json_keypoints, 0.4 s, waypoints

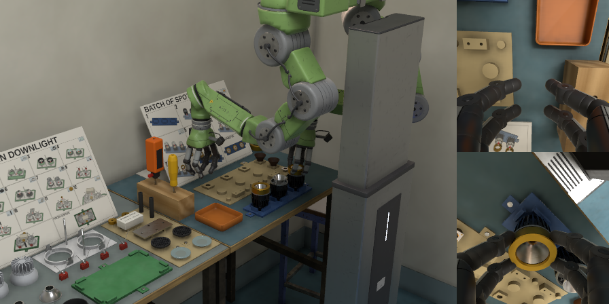R 215 -92 84, 13 12 -98, -71 70 0, 39, tips 19 -28 146, 18 28 146, -18 28 146, -18 -28 146. L 390 185 116, 0 0 -100, 0 100 0, 28, tips 18 22 147, 18 -22 146, -18 -22 146, -18 22 147. Base. Camera -933 1563 995, 61 -69 -39, -75 -66 0
{"right": {"points": [200.0, -107.3, 202.1, 236.3, -113.0, 84.1, 194.0, -71.6, 83.9], "thumb": [19.1, -27.7, 146.2], "index": [18.4, 27.6, 145.8], "middle": [-18.4, 28.0, 145.9], "ring": [-18.4, -28.4, 146.0]}, "left": {"points": [389.2, 185.3, 235.6, 389.6, 209.2, 115.6, 389.6, 161.5, 115.6], "thumb": [18.5, 22.0, 146.7], "index": [18.4, -21.7, 146.4], "middle": [-18.4, -22.1, 146.4], "ring": [-18.4, 22.2, 146.6]}, "base": [0.0, 0.0, 0.000]}

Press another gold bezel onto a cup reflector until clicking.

{"right": {"points": [198.9, -108.2, 190.4, 229.8, -108.8, 72.4, 198.0, -77.8, 72.2], "thumb": [18.7, -8.4, 140.0], "index": [20.4, -0.3, 136.1], "middle": [-16.4, 0.2, 136.2], "ring": [-16.4, -0.4, 136.1]}, "left": {"points": [388.7, 185.2, 235.7, 389.0, 209.3, 115.7, 389.0, 161.3, 115.7], "thumb": [18.9, 21.5, 146.1], "index": [18.4, -22.2, 146.2], "middle": [-18.4, -22.2, 146.4], "ring": [-18.4, 22.5, 146.6]}, "base": [-0.1, 0.0, 0.000]}
